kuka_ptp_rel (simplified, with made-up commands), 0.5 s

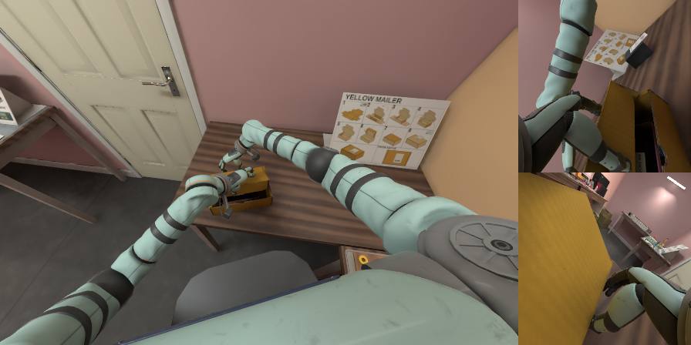R joints 60 15 -53 41 114 -73 -41, 528 -18 860, -14 2 -99, 13 99 0, 45, tips 12 11 105, 18 68 105, 4 68 105. L joints 26 17 -44 109 40 -67 19, 415 -49 926, 26 -17 -95, -52 81 -29, 81, tips 13 6 103, 18 -89 104, 4 -89 105. Torso joints 333. Base. Head -14 52. Camera 88 -18 1454, 56 -15 -82, -24 -97 1

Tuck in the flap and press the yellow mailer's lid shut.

R: PTP_REL {A1 -0.03, A2 0.06, A3 -0.01, A4 0.11, A5 -0.01, A6 0.01, A7 0.04}
R: GRIP(44.8)
R: SET_index({index_x -0.1, index_y -0.1, index_z 0.1})
L: PTP_REL {A1 -0.85, A2 -0.52, A3 -0.69, A4 -0.88, A5 -1.56, A6 1.09, A7 -0.22}
L: SET_thumb({thumb_x 2.0, thumb_y -0.7, thumb_z 0.8})
